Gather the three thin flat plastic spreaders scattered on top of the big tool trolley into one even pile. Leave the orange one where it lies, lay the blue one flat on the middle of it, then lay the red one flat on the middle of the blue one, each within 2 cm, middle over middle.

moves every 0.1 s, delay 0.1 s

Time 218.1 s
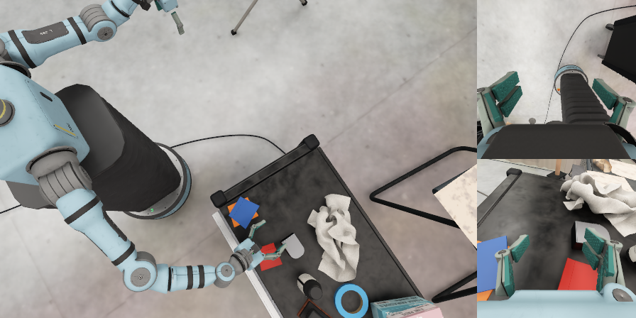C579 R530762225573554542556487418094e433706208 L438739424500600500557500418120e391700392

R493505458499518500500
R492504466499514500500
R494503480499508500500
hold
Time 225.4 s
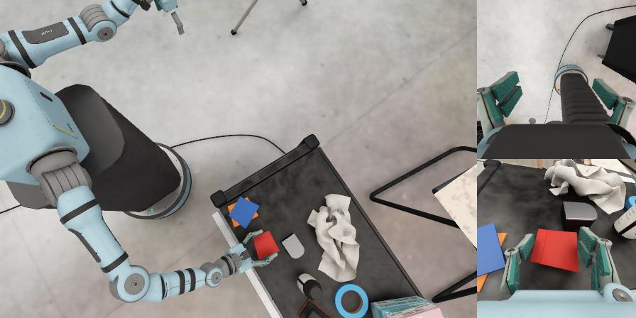C579 R522765224575554538553486416078e431698203 L438739424500600500557500418120e391700392

R482497528500481501500
R481497528500480501500
R481496528500480500500
R481496528500480500500
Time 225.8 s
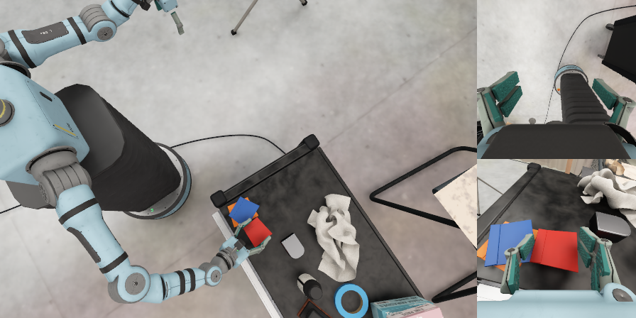C579 R515764235562554557573486433078e432695203 L438739424500600500557500418120e391700392

R481495528501481501500
R482496526501482501500
R483497523500483500500
R487501518500487500500
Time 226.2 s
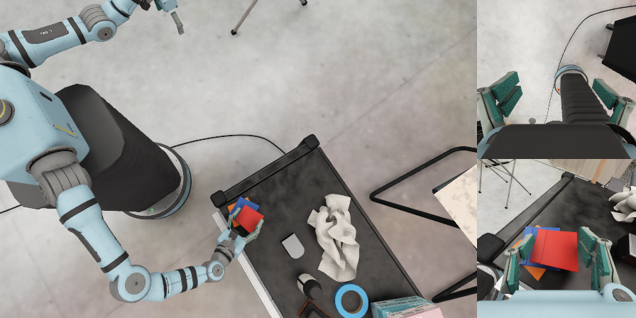C579 R508763246546554571587486454078e432697204 L438739424500600500557500418120e391700392

R490505513500490500500
R494507508501494500500
R497507504500497500500
R498507502
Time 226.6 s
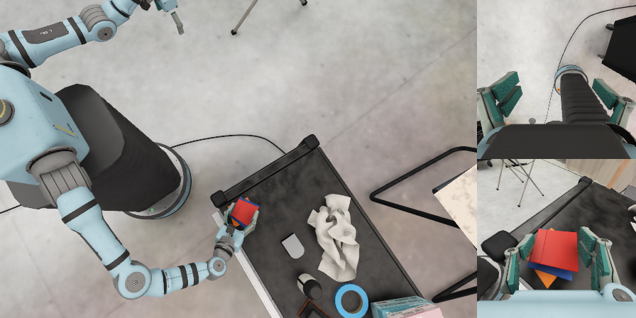C579 R505765250539554575592486463078e431704205 L438739424500600500557500418120e391700391

R499505501500500500512
R500502500
hold
hold
